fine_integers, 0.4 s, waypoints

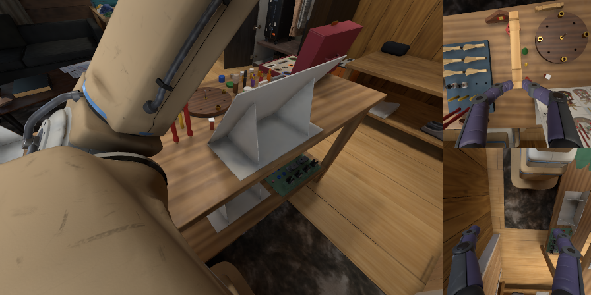R 367 -178 211, 0 0 -100, 0 100 0, 126, tips 0 -74 146, 0 74 147. L 239 549 273, -4 34 -94, 100 -4 -6, 11, tips 0 15 145, 0 -13 144. Base. Head 55 45. Camera 86 67 443, 40 58 -71, 82 -57 0
36673,-17763,21073,-10,-31389,0,12610,0,-7441,14611,0,7366,14673,23901,54906,27280,-20675,-19621,-2970,1143,0,1530,14453,0,-1273,14430,0,0,0,9610,7863

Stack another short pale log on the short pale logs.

36656,-17727,21081,-12,-31388,-18,12610,0,-7436,14613,0,7361,14675,23844,54854,27275,-20663,-19633,-2970,6,0,-741,13264,0,1838,12618,-2486,-178,-1,9602,7863
